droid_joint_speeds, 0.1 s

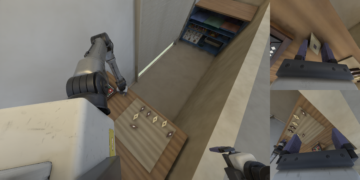R joints 84 29 -79 107 88 -99 78, 480 -80 1244, 0 0 -100, 0 -100 0, 94. L joints 7 82 -85 108 26 -29 -42, 117 485 841, 0 0 -100, 95 -32 0, 44. Torso joints 538. Base. Camera 170 63 1668, 8 46 -88, 99 -16 0

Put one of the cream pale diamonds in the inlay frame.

[0.00, 0.00, 0.00, -0.01, 0.00, 0.00, -0.01, 0.00, 0.53, -0.02, -0.59, -0.02, -0.09, 0.04, 0.17, 0.53, 0.002, 0.000, 0.000, 0.00]
